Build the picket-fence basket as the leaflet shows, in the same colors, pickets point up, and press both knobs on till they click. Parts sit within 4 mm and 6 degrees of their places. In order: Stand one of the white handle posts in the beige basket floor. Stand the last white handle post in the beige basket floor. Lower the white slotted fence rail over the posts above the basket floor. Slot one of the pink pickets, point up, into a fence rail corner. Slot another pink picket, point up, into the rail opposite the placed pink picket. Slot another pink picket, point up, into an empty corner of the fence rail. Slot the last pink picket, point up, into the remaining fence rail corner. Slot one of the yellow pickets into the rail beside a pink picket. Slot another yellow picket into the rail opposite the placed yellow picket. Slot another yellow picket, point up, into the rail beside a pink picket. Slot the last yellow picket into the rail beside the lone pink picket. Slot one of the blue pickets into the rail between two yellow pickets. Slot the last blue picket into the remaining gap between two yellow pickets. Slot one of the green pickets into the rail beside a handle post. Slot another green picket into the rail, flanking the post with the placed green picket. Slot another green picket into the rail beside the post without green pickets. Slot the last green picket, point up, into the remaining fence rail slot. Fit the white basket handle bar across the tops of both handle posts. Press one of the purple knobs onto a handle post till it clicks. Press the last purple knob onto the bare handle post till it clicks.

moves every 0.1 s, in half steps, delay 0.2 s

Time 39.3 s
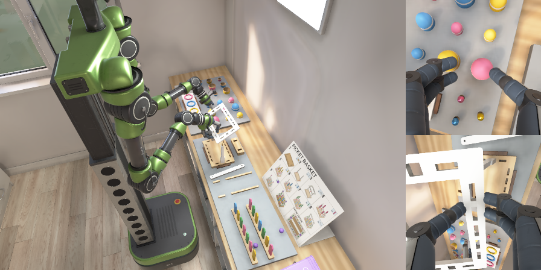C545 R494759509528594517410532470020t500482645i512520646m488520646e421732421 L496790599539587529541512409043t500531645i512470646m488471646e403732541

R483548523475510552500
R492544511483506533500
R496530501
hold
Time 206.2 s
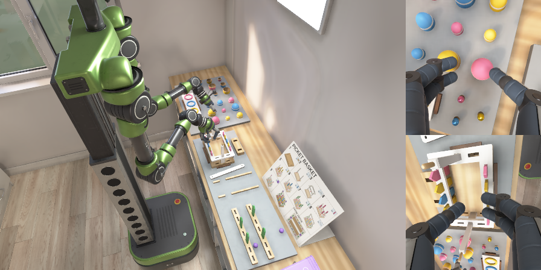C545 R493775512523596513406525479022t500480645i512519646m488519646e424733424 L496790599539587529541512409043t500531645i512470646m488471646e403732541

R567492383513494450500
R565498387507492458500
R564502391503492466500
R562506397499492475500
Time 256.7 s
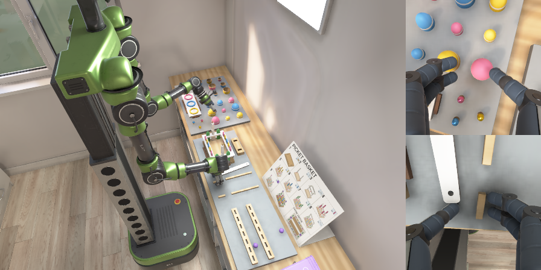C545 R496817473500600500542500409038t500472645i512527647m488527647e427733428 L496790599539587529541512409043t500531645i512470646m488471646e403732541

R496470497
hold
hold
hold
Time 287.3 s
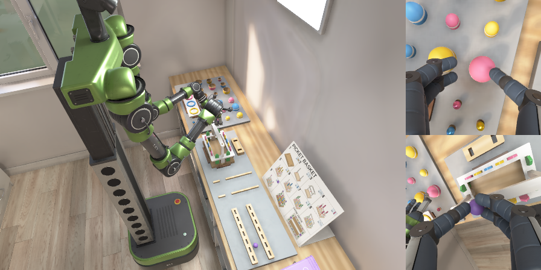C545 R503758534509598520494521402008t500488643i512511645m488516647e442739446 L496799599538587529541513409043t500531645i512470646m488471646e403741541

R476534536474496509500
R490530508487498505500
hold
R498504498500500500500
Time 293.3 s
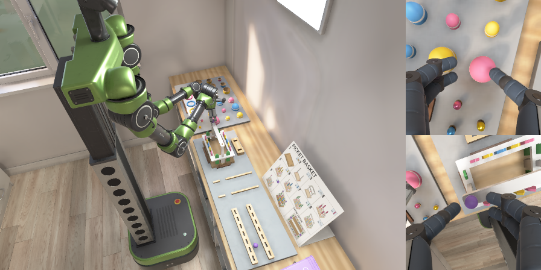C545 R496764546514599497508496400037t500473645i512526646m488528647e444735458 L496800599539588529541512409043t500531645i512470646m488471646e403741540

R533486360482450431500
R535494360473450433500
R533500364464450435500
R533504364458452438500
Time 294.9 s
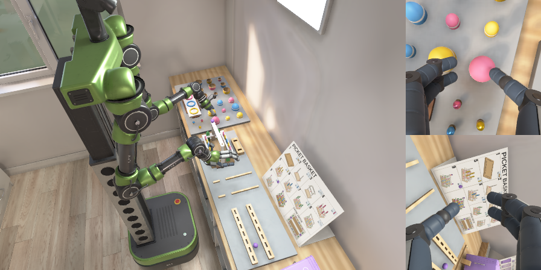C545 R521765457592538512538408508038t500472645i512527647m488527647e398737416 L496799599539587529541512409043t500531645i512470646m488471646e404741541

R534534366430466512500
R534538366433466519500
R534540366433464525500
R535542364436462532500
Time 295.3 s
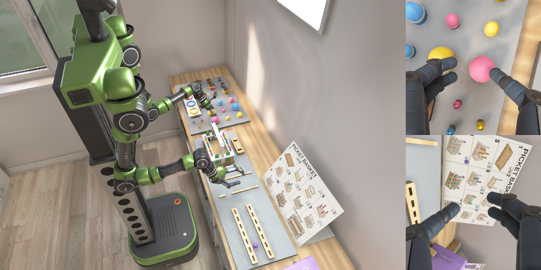C545 R526771435587547514534421551038t500472645i512527647m488527647e399738425 L496799599539587529541512409043t500531645i512470646m488471646e404741541

R537544363437460538500
R537548361440458545500
R539552363445458550500
R538556367450456555500
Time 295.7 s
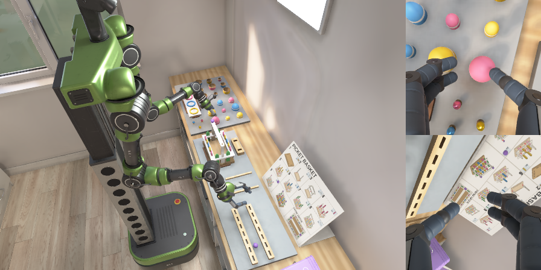C545 R531779413574566512530452582038t500472645i512527647m488527647e412741430 L496799599539587529541512409043t500531645i512470646m488471646e403741541

R537560371457456560500
R535566383464456566500
R532572396473456570500
R526578424481460570500
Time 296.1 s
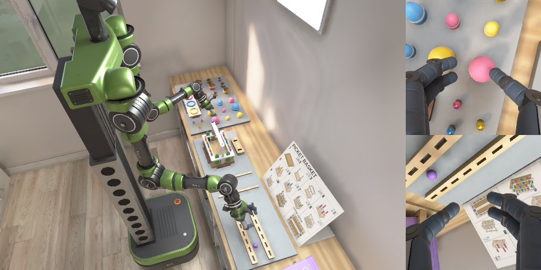C545 R536788393551586507519482597038t500472645i512527647m488527647e428742427 L496799599539587529541512409043t500531645i512470646m488471646e403741541

R518582453489464563500
R509576477494472548500
R502566492496482528500
R498546500
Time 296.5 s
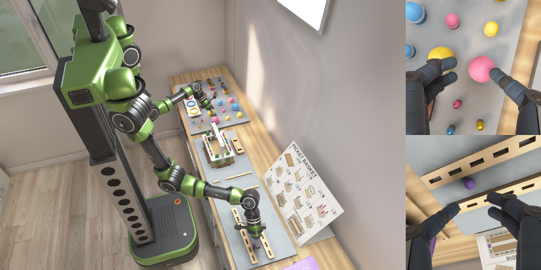C545 R540804378508600503496498600038t500472645i512527647m488527647e455737419 L496799599539587529541513409043t500531645i512470646m488471646e403741541

hold
hold
hold
hold
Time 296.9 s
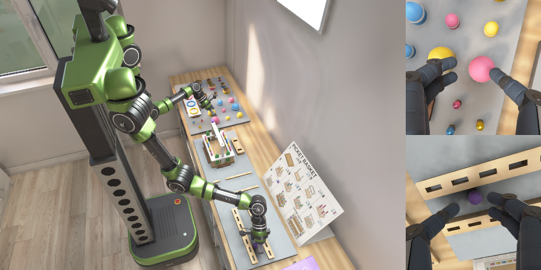C545 R540812378499600502490498600038t500472645i512527647m488527647e458735418 L496799599539587529541513409043t500531645i512470646m488471646e403741540

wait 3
R498498502
hold
hold
R496510501t500505500i500495500m500495500
R493522503500502498500
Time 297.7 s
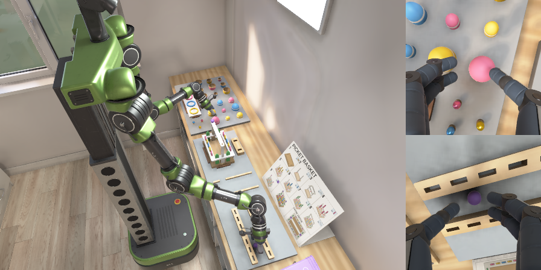C545 R540812378499600501491498600038t500472645i512527647m488527647e458735418 L496799599539587529541513409043t500531645i512470646m488471646e403741541

R493528503t500505500i500495500m500495500
R496526501t500505500i500495500m500495500
R498518500t500505500i500495500m500495500
Rt500505500i500495500m500495500
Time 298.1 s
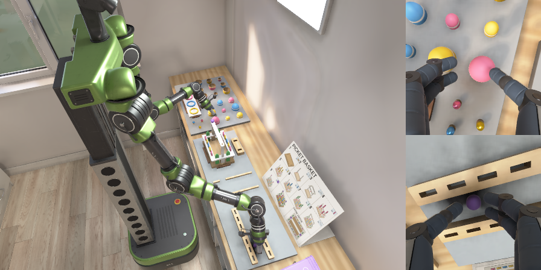C545 R540815378500600502491498600028t500477645i512522647m488522647e458736418 L496799599539587529541513409043t500531645i512470646m488471646e403741541

Rt500505500i500495500m500495500
Rt500505500i500495500m500495500
Rt500505500i500495500m500495500
Rt500499500i500499500m500498500
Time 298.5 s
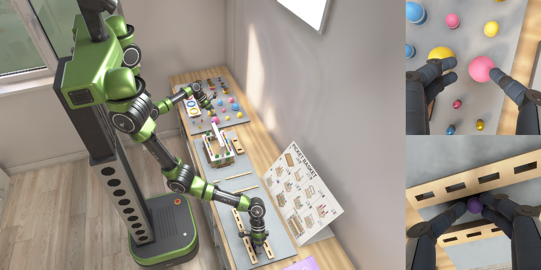C545 R540817378500600502492498600016t500483646i512516647m488516647e459735418 L496799599539587529541513409043t500531645i512470646m488471646e403741541

Rt500511495i500491496m500491496
Rt500522488i500482492m500483492
Rt500530482i500476488m500477488
Rt500527484m500479490
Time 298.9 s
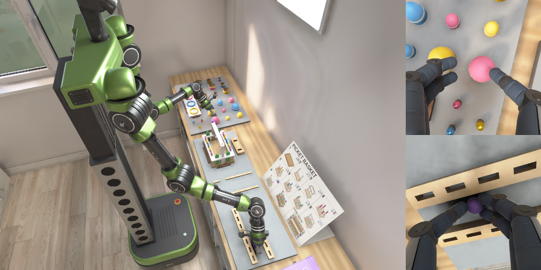C545 R540817378500600502492498600012t500485645i512514647m488514646e459735418 L496799599539587529541513409043t500531645i512470646m488471646e403741541

Rt500525487
Ri500476488
R498484500m500478489
R498462500
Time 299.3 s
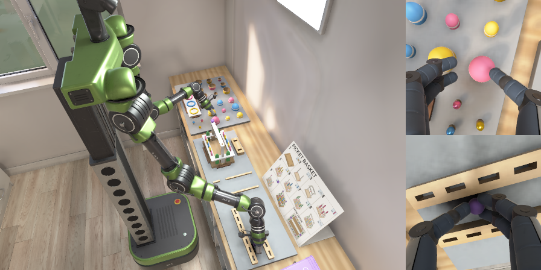C545 R540817378500600502492498600008t500489643i512514646m488514646e459735418 L496799599539587529541513409043t500531645i512470646m488471646e403741541

R498438502502508490500
R495422505504520472500
R489414514508536453500
R484412525513546439500
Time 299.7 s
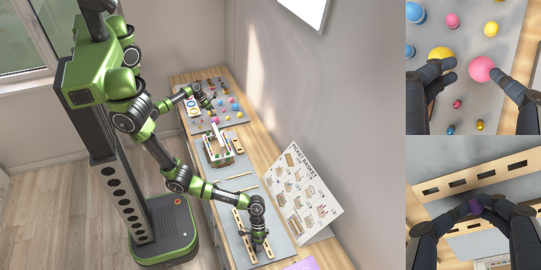C545 R540809378505600502495498600008t500488643i512513646m488514646e454737419 L496799599539587529541513409043t500531645i512470646m488471646e403741541

R481414541518552434500
R481418553524556435500
R478424565531556439500
R477428573537556442500
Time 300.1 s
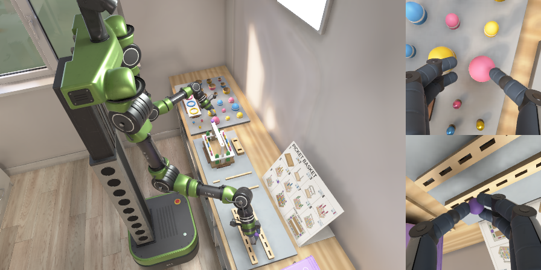C545 R538795384541591504521486597008t500488643i512513646m488514646e436741424 L496799599539587529541513409043t500531645i512470646m488471646e403741541

R477434581542556445500
R476438587548556449500
R474442593551556453500
R474444597556556459500
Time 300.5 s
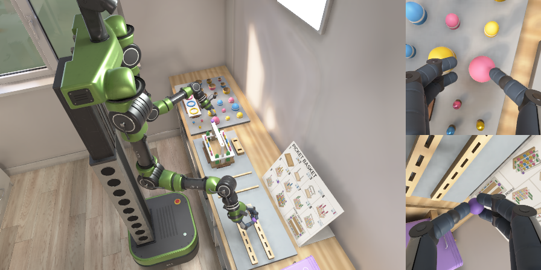C545 R536784395567574504540460583008t500488643i512513646m488514646e424742428 L496799599539587529541513409043t500531645i512470646m488471646e403741541

R473448599559556463500
R475450599560554468500
R475454599561552474500
R475456601563550481500t500524488m500477489
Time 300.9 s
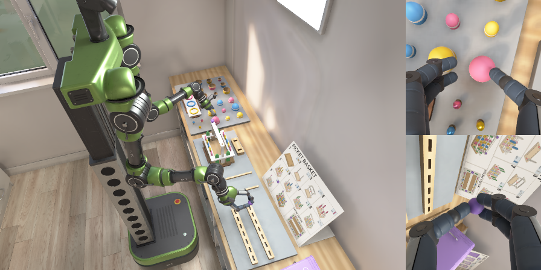C545 R532773414584553498549425544008t500488643i512513646m488514646e408740429 L496799599539587529541513409043t500531645i512470646m488471646e403741541

R473460601564550485500
R475462601565548491500
R472464603564548495500
R474466603565548501500
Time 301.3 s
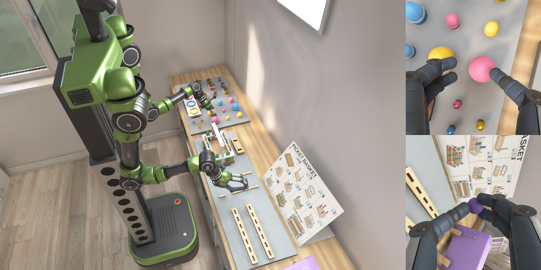C545 R527766431588547490547412500008t500488643i512513646m488513646e402739425 L496799599539587529541513409043t500531645i512470646m488471646e404741541

R472468604564548507500t500517490i500486494m500486494
R474470605565548514500t500515491
R475478591554540515500t500492507i500504505m500504505
R484486558534524511500t500492507
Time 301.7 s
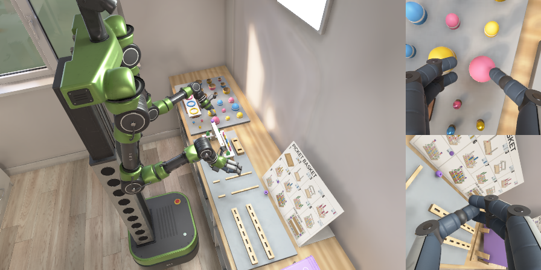C545 R523761448583554484542421455000t500500639i512503642m488503642e406740421 L496799599539587529541513409043t500531645i512470646m488471646e404741541

Rt500495505i500502503m500502503
Rt500499501
R500498498502500500500t500513493i500489495m500489495
Rt500524485i500481490m500481490
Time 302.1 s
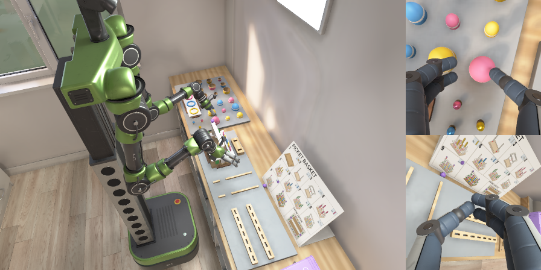C545 R521759456578560484540431440000t500493645i512506646m488506646e409740421 L496800599539587529541512409043t500531645i512470646m488471646e404741541

Rt500525483i500479488m500479488
Rt500518489i500484492m500484492
R507508497504510503500t500506496i500495497m500495497
R519522496509524508500t500476506i500524505m500524505
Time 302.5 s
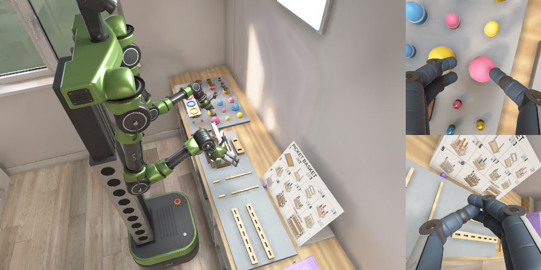C545 R521759455578560484541432439000t500500641i512501644m488501644e409740421 L496799599539587529541512409043t500531645i512470646m488471646e403741541

R532536494512538511500t500453507i500546505m500551504
R540542494516546513500t500447505i500551503m500549504
R542544493518550514500t500458499m500535499
R542544493519554516500i500522497m500520497
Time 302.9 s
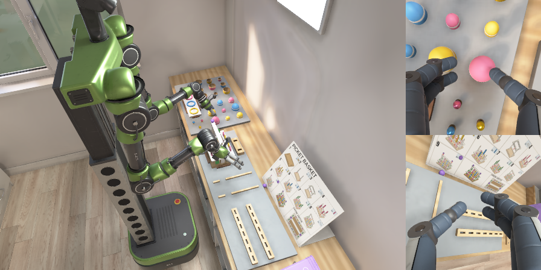C545 R525765455571566475532437429059t500462649i512537650m488539650e415741424 L496799599539587529541512409043t500531645i512470646m488471646e403741541

R540544492519556516500
R540544494519558518500t500497499m500506498
R540544494521558517500i500502499m500501499
R540544494521560517500i500500499
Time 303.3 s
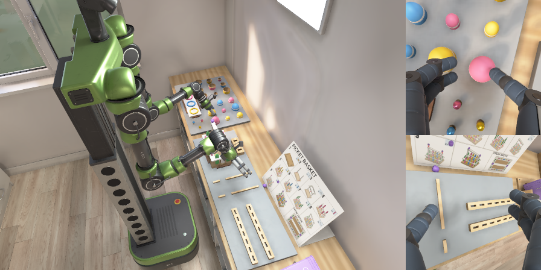C545 R532772453556574463516447417100t500441646i512557648m488558647e424742427 L496799599539587529541512409043t500531645i512470646m488471646e403741541

R539546492521560519500
R539546492521562519500
R539548492523562519500
R539548492523562517500
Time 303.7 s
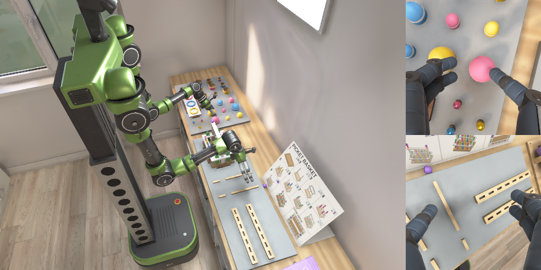C545 R538780452534584457490457410100t500440645i512558647m488558647e436741432 L496799599539587529541512409043t500531645i512470646m488471646e403741541

R537548491521560517500
R537548491521558517500
R535550491519556516500
R535550491519556516500
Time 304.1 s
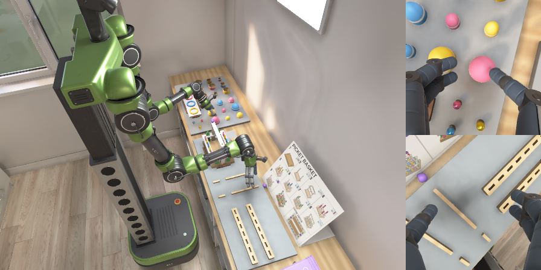C545 R544788451509591460462466414100t500440645i512558647m488558647e448739434 L496799599539587529541512409043t500531645i512470646m488471646e403741541

R533552490519554516500
R530552492518550514500
R528554492516544512500
R526554493512534509500
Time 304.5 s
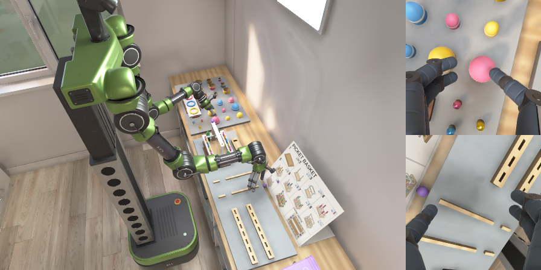C545 R550799450486595473437470429100t500440645i512558647m488558647e462734435 L496799599539587529541512409043t500531645i512470646m488471646e403741540

R522552494509524506500
R517546495
R511534498
hold
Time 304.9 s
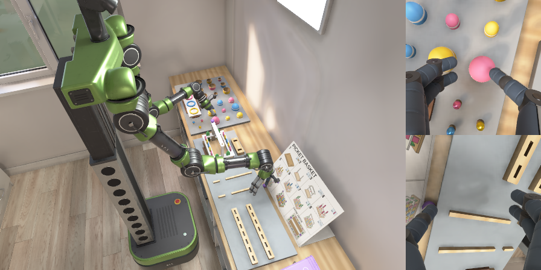C545 R554807449477596481427470438100t500440645i512558647m488558647e469731435 L496799599539587529541512409043t500531645i512470646m488471646e403741540

hold
hold
R496510499
R494522499
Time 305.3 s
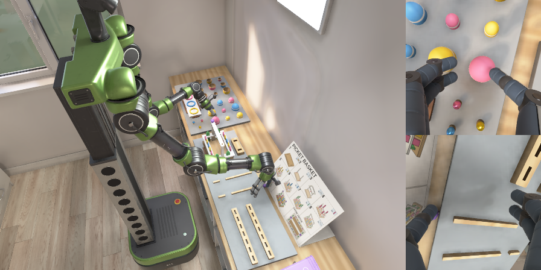C545 R555810449477596482427471439100t500440645i512558647m488558647e472729435 L496799599539587529541512409043t500531645i512470646m488471646e403741540

R494532499
R496530499
R496526501
R495520503
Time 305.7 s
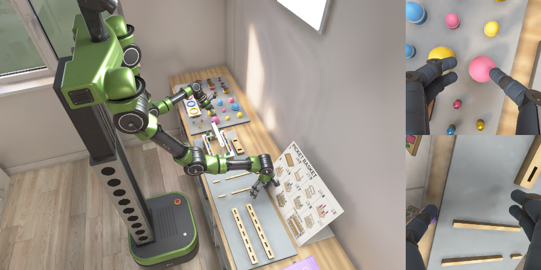C545 R555815449477596481427471439100t500440645i512558647m488558647e473728435 L496799599539587529541512409043t500531645i512470646m488471646e403741540

R495512503
hold
R498500500
hold
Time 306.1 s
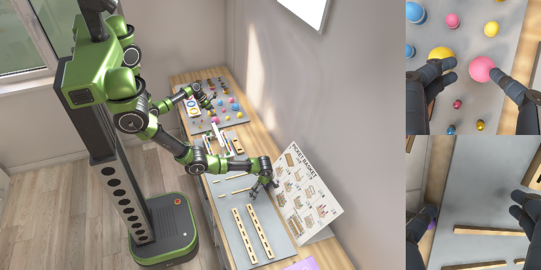C545 R554817449477596481427471439100t500440645i512558647m488558647e474728436 L496799599539587529541512409043t500531645i512470646m488471646e403741540

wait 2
R498498502
R496500507
R496500511
R493500513
R493498513
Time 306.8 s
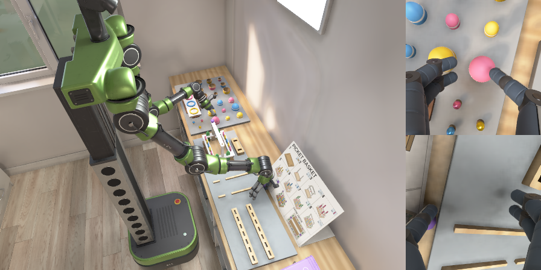C545 R554818450477596481427471439100t500440645i512558647m488558647e474728436 L496799599539587529541512409043t500531645i512470646m488471646e403741540

R493498513
R493498513
R495498513
R495500513
